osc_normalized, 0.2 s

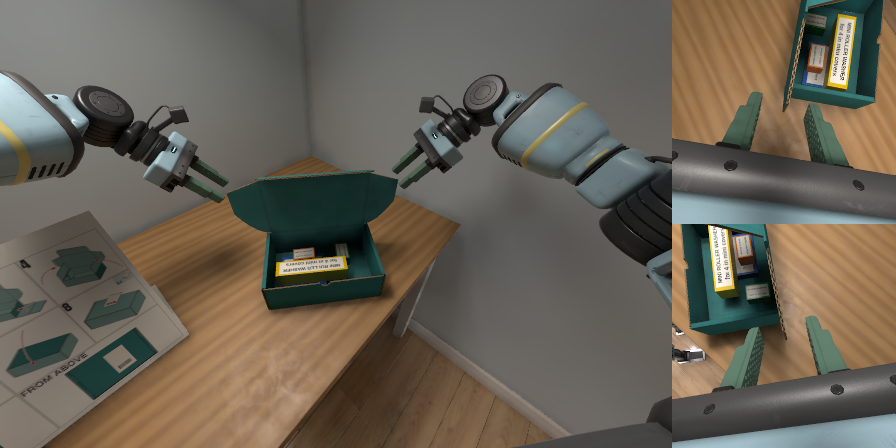R 664 -232 1032, 11 63 -77, 99 0 14, 43. L 665 177 1033, 9 -63 -77, -99 0 -12, 43. Base. Head -8 42. Camera 192 -12 1328, 74 -10 -67, -14 -99 0

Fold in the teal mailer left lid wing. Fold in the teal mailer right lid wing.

[0.006, 0.100, -0.125, -0.002, 0.035, 0.007, 0.22, -0.004, -0.101, -0.121, 0.005, 0.034, 0.007, 0.22, 0.000, 0.000, 0.000, 0.000, 0.000]
